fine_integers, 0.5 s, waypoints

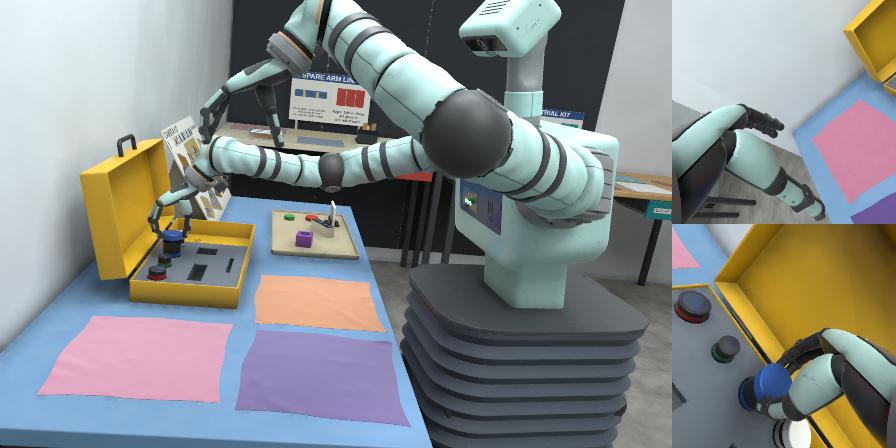R 681 -255 95, 0 0 -100, 99 10 0, 38, tips 13 12 105, 18 63 105, 3 63 105. L 548 154 372, 0 0 -100, -100 0 0, 81, tips 13 10 103, 18 -89 104, 3 -90 105. Base. Camera 566 955 488, -19 -94 -28, -98 17 11
68056,-25493,9478,-21026,-23323,2,3829,1348,1244,10466,1753,6322,10518,347,6343,10549,54805,15380,37156,22215,-22194,-29,8060,1271,1030,10332,1784,-8902,10427,343,-8951,10525,0,0,0

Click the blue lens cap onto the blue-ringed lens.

68041,-25617,8694,-21061,-23362,116,2315,1348,2744,10166,1750,5478,10424,372,5821,10426,54797,15375,37164,22221,-22200,-16,8060,1270,1030,10332,1784,-8902,10427,343,-8951,10525,5,8,0
